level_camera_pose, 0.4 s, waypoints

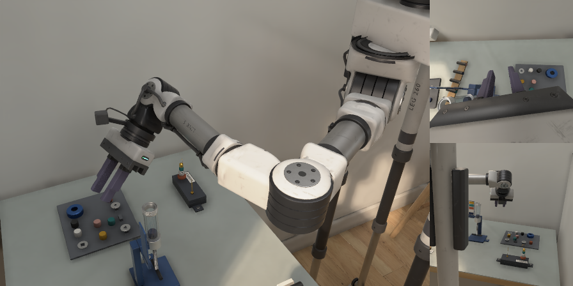R -226 532 636, -52 72 -46, -66 0 75, 30. Base. Camera 724, 0 55 84, 100 0 0
R444633409448572454434500575030 B500500500

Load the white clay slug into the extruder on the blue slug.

R419664424468572438410499545030
